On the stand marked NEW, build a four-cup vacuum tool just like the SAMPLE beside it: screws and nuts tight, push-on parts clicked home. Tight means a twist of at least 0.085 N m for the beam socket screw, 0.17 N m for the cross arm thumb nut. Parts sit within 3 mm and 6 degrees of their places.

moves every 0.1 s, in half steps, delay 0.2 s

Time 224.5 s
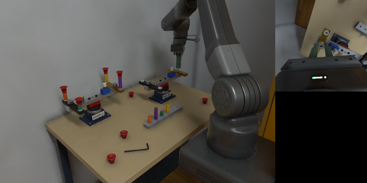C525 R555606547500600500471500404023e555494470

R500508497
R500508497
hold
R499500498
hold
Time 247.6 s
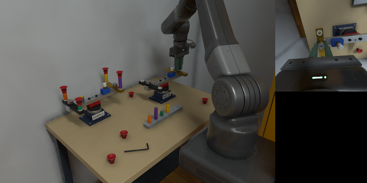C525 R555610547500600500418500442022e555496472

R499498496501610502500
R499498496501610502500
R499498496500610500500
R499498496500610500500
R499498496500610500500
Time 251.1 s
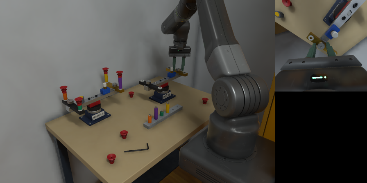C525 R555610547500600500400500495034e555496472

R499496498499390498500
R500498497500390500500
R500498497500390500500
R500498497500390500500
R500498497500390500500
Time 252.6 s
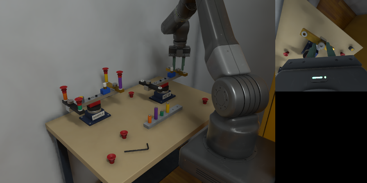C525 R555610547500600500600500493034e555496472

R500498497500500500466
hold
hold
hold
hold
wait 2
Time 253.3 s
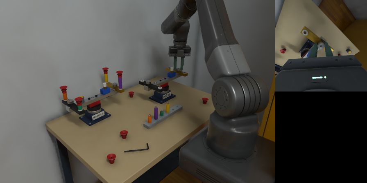C525 R555610547500600500600500497024e555496472

hold
R499498496500546500500
R499498496500592500500
R499498496500608500500
R499498496500608500500
R499498496500608500500
R499498496500610500500
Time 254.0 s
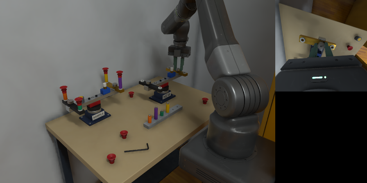C525 R555610547500600500584500446024e555496472

R499498496500610500500
R499498496500610500500
R499498496502610499500
R499498496502608499500
R499498496501608502500
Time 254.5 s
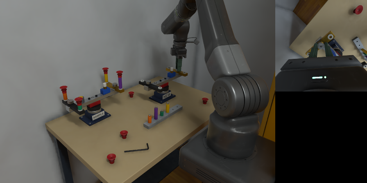C525 R555610547500600500498500400024e555496472

R499498496501610502500
R499498496500610500500
R499498496500610500500
R499498496500608500500
R499498496500608500500
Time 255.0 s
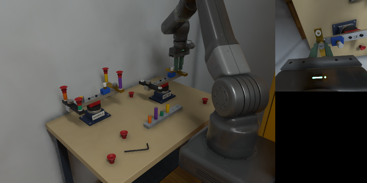C525 R555610547500600500413500450024e555496472

R499498496500610500500
R499498496501610502500
R499498496501610502500
R499498496500610500500
R498498497500608500500
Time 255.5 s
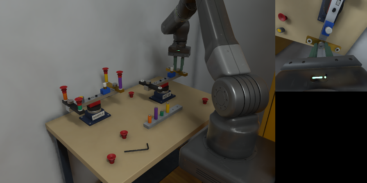C525 R555610547500600500412500548024e555496472

R498498497501608502500
R500498497501610502500
R502498499500610500500
R502498496500610500500
R502498496500604500500
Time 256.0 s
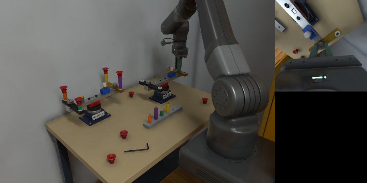C525 R554610547500600500495500600023e555496472

R501498494500568500500
R499498498500472500500
hold
hold
R500498497
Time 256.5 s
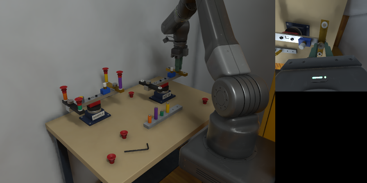C525 R555610547500600500547500588024e555496472

hold
R500498497500514500500
R500498497500548500500
R500498497500580500500
R500498497502592499500
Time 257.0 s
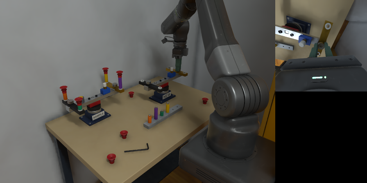C525 R555610547500600500546500589023e555496472

R500498497502580499500
R499498498501544502500
R500498497501514502500
R500498497500502500500
hold
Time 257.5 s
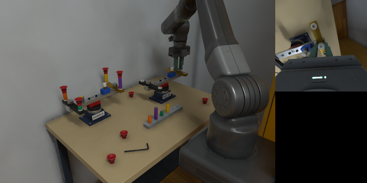C525 R555610547500600500588500547023e555496472

hold
R500498497500498500512
hold
hold
hold
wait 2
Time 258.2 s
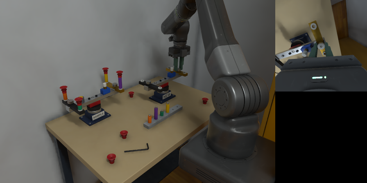C525 R555610547500600500588500547034e555496472

R499490496
R501468494500498500500
R512458489500490500500
R533478473500476500500
R550504460500466500506
R557516456500462500500
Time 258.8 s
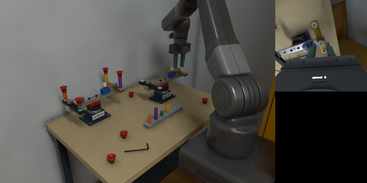C525 R556605546500600500587500550035e556493469

R557518456500462500500
R555520457502464499500
R555522457502464499500
R555520457500462500500
R555520457500462500500
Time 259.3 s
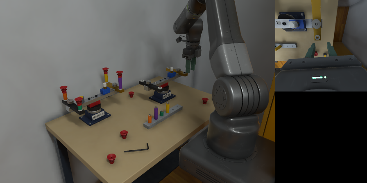C525 R570609535500600500565500576041e563489465

R555520457500462500500
R555520454499462498500
R555520457499462498500
R553522458500462500500
R553522458500464500500
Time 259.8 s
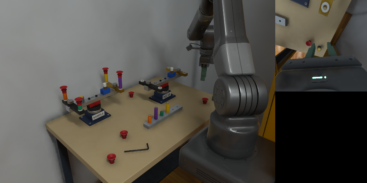C525 R586615524500600500534500594041e570487464

R547526463500468500500
R528534477500480500500
R510534490500490497500
R502518496
R499504496500500500500
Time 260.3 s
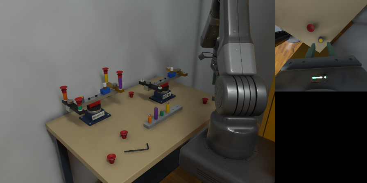C525 R598622515499600500505500600041e577488465

hold
hold
R502514499
R503530500
R503546500
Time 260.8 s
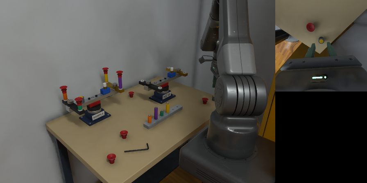C525 R598625514500600500504500600041e578490466

R502552499
R500546497
R499530498
R499512498
hold
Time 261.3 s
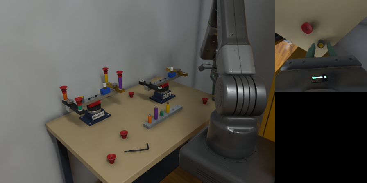C525 R599637515500600500504500600041e579497474

hold
R500500497500500500460
hold
R499500498
hold
hold
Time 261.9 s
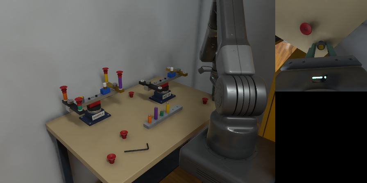C525 R599639515500600500504500600028e579498476

hold
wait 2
R499474498
R492450499
R458442497500496500500
R422450498500492500500
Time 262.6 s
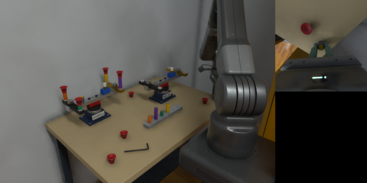C525 R599635515500600500504500600025e579497475

R403458500500490500500
R400462499500490500500
R399462498500490500500
R397462499501490502500
R400462499500490503500
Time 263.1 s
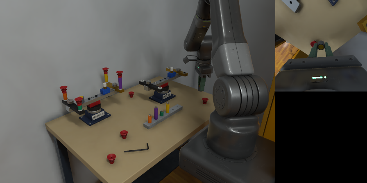C525 R576623515501600500496500600025e566488465

R400462499498492501500
R399462498500492500500
R397462499501490502500
R400462499501490502500
R400462499498490501500
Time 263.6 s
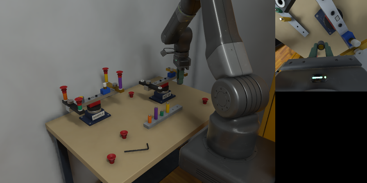C525 R549613515501600500487500599025e553484456

R400462499498490501500
R407470499500492500500
R436496498501494502500
R470520497
R492520499
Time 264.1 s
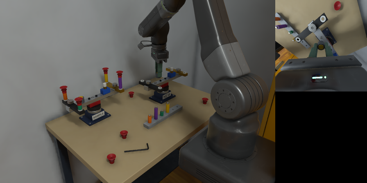C525 R523604515501600500479500598025e543483450

hold
hold
hold
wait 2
R503498500
hold
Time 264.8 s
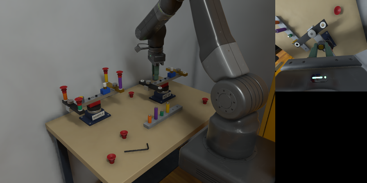C525 R521608515500600500478500598025e540485451

hold
hold
R500508497500498500500
R499516496
R500518497
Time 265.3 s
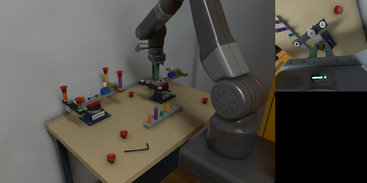C525 R521608516500600500478500598025e540485451

R500514497
R502512496
R500512497
R500518497
R500514500
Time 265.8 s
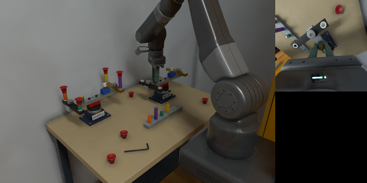C525 R521611515500600500478500597025e539486453

R499516498
R499520498
hold
hold
R499514498
R499506498
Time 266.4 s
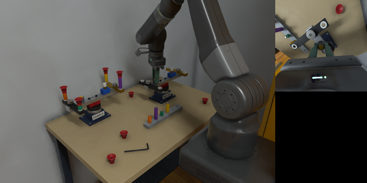C525 R521613515500600500477500597025e539487454

R499500498
R499496498
R499494498
hold
hold
R500498497
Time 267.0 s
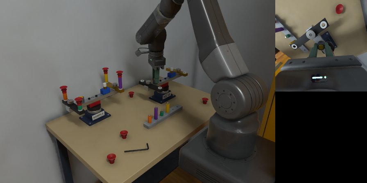C525 R521613515500600500478500597025e539487454

hold
hold
hold
R500498497500500500512
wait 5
R500490497
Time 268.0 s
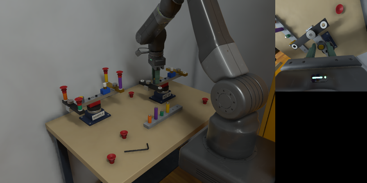C525 R521613515500600500478500597037e539487454

R501466494500498500500
R502452479500492500500
R505464439500480500500
R509484404500470500494
R509496391500468500500
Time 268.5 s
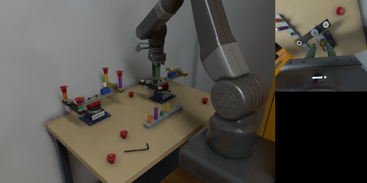C525 R521606512500600500473500596037e541483450

R510502393500468500500
R509512394500468500500
R509526401499468498500
R509552418499468498500
R507568442498472501500
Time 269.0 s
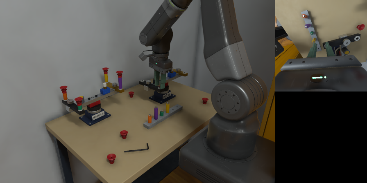C525 R524607483500600501446499584031e545475433

R503564470498482501500
R501544492
R502522499500498500500
hold
hold
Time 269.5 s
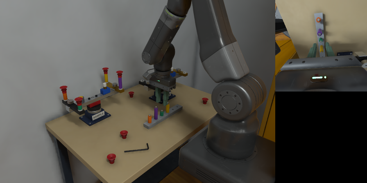C525 R525621473500600500432500573031e537478436

hold
R502514499
R502530499
R502546499
R502554499
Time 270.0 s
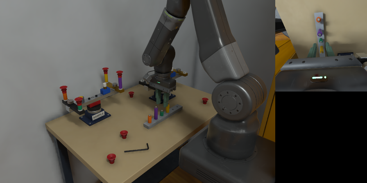C525 R525624473500600500432500573031e536479437

R502546499
R502530499
R502514496
hold
hold
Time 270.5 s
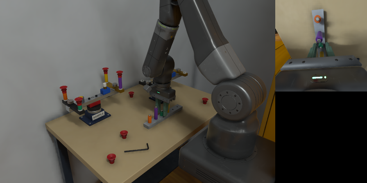C525 R525635473500600500432500573031e528487446

R502498499500500500470
hold
R500500500
hold
hold
hold
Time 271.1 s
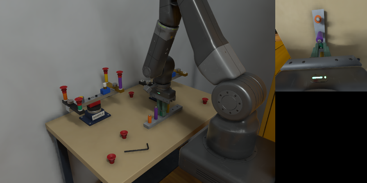C525 R525635473500600500432500573015e527488447

R502476499
R501448502
R501422514
R500410530
R500410547
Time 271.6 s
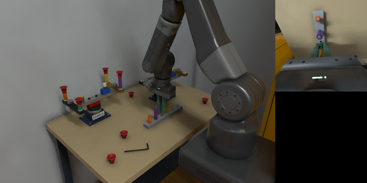C525 R525628474500600500432500573015e531484443

R498414558
R499418566
R499426563
R499466543
R500506520
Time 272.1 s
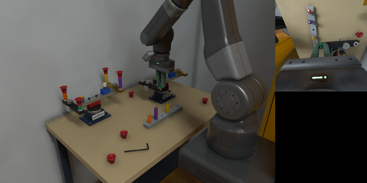C525 R525604488500600500432500573015e545475433

R499518506
hold
hold
hold
R502504499498502501500
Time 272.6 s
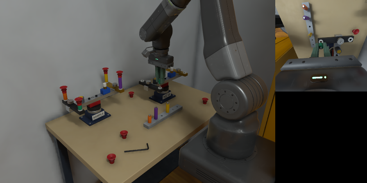C525 R524604493500600500432500573015e546476435

R502510499
R500512500
R499510498
R500508497
R502510499
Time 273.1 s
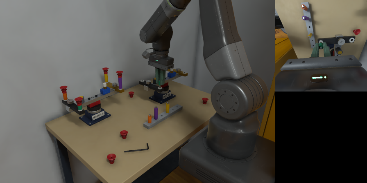C525 R524606493500600499432501574015e545476437

R502510499
R502510499
R502510499
R502510499
R502510499
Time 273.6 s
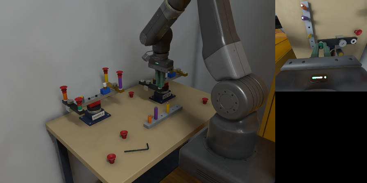C525 R524609493500600499432500574015e543477439

R502516499
R502520499498500501500
R502522499
hold
hold
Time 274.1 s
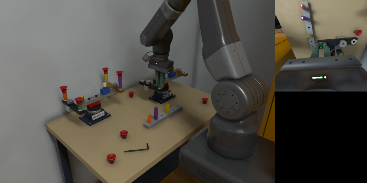C525 R524609493499600499432500574015e543478439

hold
R502512499
R502506499
R502500499
R502496499
R502494499
hold
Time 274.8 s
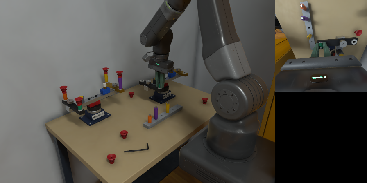C525 R524609493499600499432500574015e543478439

hold
R502498499
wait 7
R502498499500500500512
hold
hold
hold
R500494497
